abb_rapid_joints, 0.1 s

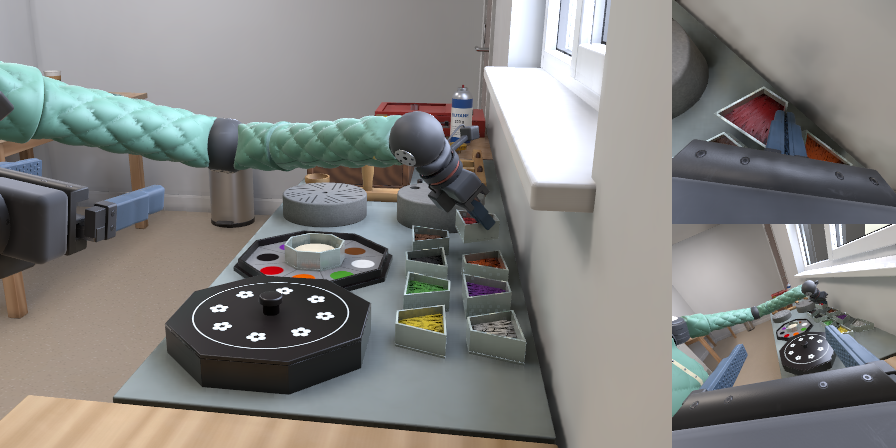R joints 25 61 -10 125 -46 51 -42, 613 -245 292, 14 99 -7, 98 -15 -12, 110. L joints 63 47 -59 91 -148 84 67, 968 423 74, 57 36 -74, 53 -85 0, 2. Torso joints 524. Camera 914 -762 437, -17 94 -30, 98 17 0
T_ROB_R: MoveAbsJ [24.5,61.1,-10.4,125.2,-45.6,51.0,-42.4], vmax, fine, tool0;
T_ROB_R: g_MoveTo 110.0;
T_ROB_L: MoveAbsJ [63.2,47.3,-58.8,91.1,-147.7,84.1,67.5], vmax, fine, tool0;
T_ROB_L: g_MoveTo 2.4;
Set_torso [523.6];

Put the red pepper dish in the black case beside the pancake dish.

T_ROB_L: MoveAbsJ [63.6,48.1,-58.0,96.9,-147.8,91.4,72.0], vmax, fine, tool0;
T_ROB_L: g_MoveTo 0.0;
